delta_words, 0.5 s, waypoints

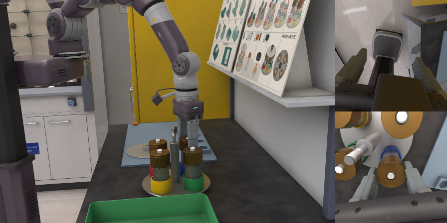R 45 322 982, 0 100 0, -40 -1 91, 52. L -429 211 1628, 0 100 0, 96 0 -29, 94. Base. Camera 442, -1 23 97, 100 4 0

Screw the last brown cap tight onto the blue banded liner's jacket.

R down 2 tipnear 1 cw 66 close 10 L right 0 B500500500
